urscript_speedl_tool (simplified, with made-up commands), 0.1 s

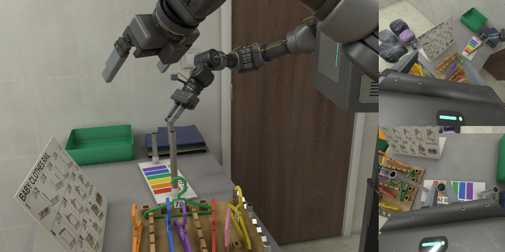R -83 373 1274, -59 70 -39, -55 0 83, 21. L -95 93 641, -54 64 54, 71 0 71, 110. Base. Camera 1472, -1 30 95, 100 3 0

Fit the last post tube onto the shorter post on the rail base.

right: speedl(in_tool([0.037, 0.235, -0.038, -0.33, 0.01, 0.33]), a=5)
right: rq_move(254)
left: speedl(in_tool([0.000, 0.000, 0.000, 0.00, 0.00, 0.00]), a=5)
left: rq_move(0)
set_base([0.000, 0.000, 0.00])
